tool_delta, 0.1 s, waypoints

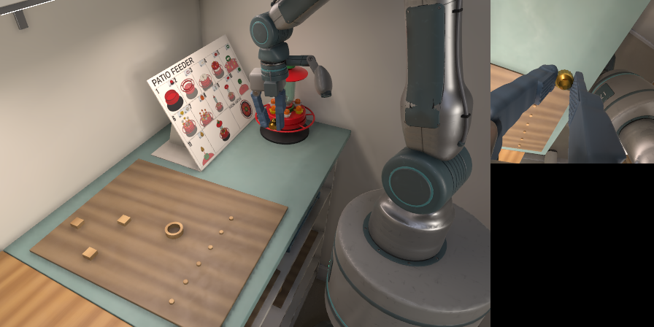R 79 516 843, 9 99 -5, 95 -10 -30, 22. Base. Camera 694, -1 61 79, 100 1 0

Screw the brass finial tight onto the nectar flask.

R559507472499503484492 B500500500
